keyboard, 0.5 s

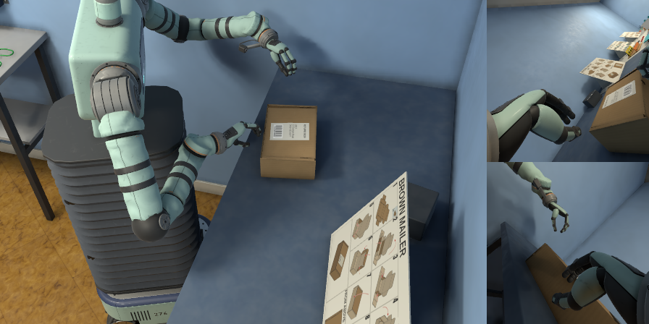R -26 1117 1229, 57 74 35, 64 -67 39, 30, tips 13 18 105, 18 60 106, 3 61 106. L 95 1018 1420, 37 77 -53, -44 64 63, 14, tips 13 -26 105, 17 -53 106, 3 -53 105. Base. Camera 1173, -3 70 71, 100 4 0

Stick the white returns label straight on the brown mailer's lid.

R> d35 r60 w3 k1 e1 j1 x1 L> x1
